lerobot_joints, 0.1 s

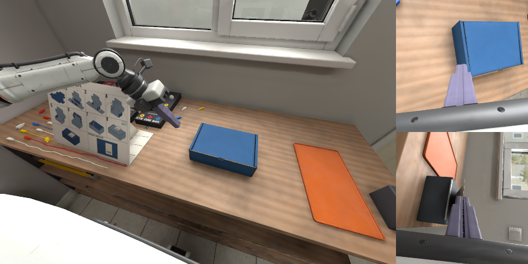R joints 85 101 -131 66 23 76 -33, 364 -573 892, 80 58 -17, 20 1 98, 0. L joints 94 69 -90 111 103 -63 43, 480 221 941, 26 -45 -85, -1 -88 47, 0. Torso joints 310. Base. Camera 147 25 1281, 67 22 -71, 32 -95 0
{"right_j1.pos": 84.7, "right_j2.pos": 101.1, "right_j3.pos": -130.8, "right_j4.pos": 66.3, "right_j5.pos": 22.6, "right_j6.pos": 76.3, "right_j7.pos": -33.4, "right_grip.pos": 0, "left_j1.pos": 94.2, "left_j2.pos": 69.4, "left_j3.pos": -90.0, "left_j4.pos": 111.4, "left_j5.pos": 103.4, "left_j6.pos": -63.3, "left_j7.pos": 43.2, "left_grip.pos": 0, "t1.pos": 310.3, "forward.pos": 0.0, "left.pos": 0.0, "turn_left.pos": 0.0}

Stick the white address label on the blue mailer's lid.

{"right_j1.pos": 78.3, "right_j2.pos": 108.8, "right_j3.pos": -120.0, "right_j4.pos": 73.4, "right_j5.pos": 17.1, "right_j6.pos": 75.5, "right_j7.pos": -30.1, "right_grip.pos": 3, "left_j1.pos": 94.7, "left_j2.pos": 69.4, "left_j3.pos": -90.0, "left_j4.pos": 111.4, "left_j5.pos": 103.7, "left_j6.pos": -63.6, "left_j7.pos": 43.3, "left_grip.pos": 0, "t1.pos": 306.7, "forward.pos": 0.1, "left.pos": 0.1, "turn_left.pos": 0.0}
